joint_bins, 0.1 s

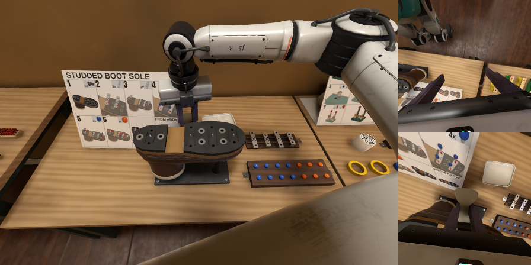R joints 91 26 -94 91 -89 87 74, 484 -99 896, 0 -1 -100, -15 -99 1, 27. L joints -10 119 26 109 121 -93 29, 366 380 1088, 0 0 -100, 0 100 0, 128. Torso joints 343. Base. Head -18 52. Camera 142 -24 1305, 59 -19 -79, -31 -95 0

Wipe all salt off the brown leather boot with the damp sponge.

128 119 129 119 129 128 138 44 128 128 128 128 128 128 128 255 128 128 128 128 128 128
